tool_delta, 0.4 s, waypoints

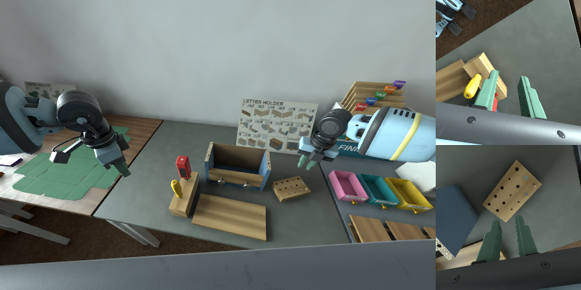R 346 464 355, 0 100 1, 92 1 -39, 22. L -296 375 274, 0 100 0, -62 0 79, 30. Base. Head -3 45. Camera 1424, 0 70 71, 100 0 0

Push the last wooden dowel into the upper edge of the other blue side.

R514574623500500500500 L500500501500500500500
